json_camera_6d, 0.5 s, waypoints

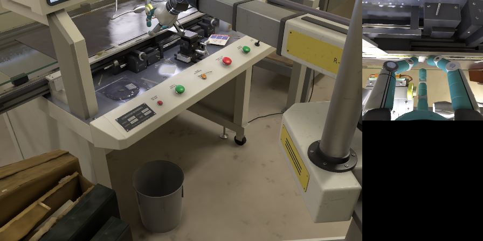R -111 -361 1422, -54 29 79, -83 -1 -56, 23, tips 0 -19 147, 17 10 147, -17 10 146. Camera 1432, -3 -82 -58
{"arm": {"position": [-0.111, -0.361, 1.422], "rotation": [0.158, 0.957, -0.242, -0.827, -0.006, -0.562], "gripper": 0.023, "thumb": [0.000, -0.019, 0.147], "index": [0.017, 0.010, 0.147], "middle": [-0.017, 0.010, 0.146]}}

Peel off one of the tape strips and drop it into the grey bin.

{"arm": {"position": [-0.111, -0.359, 1.426], "rotation": [0.172, 0.951, -0.257, -0.835, 0.002, -0.550], "gripper": 0.021, "thumb": [0.000, -0.018, 0.147], "index": [0.015, 0.008, 0.147], "middle": [-0.015, 0.009, 0.146]}}
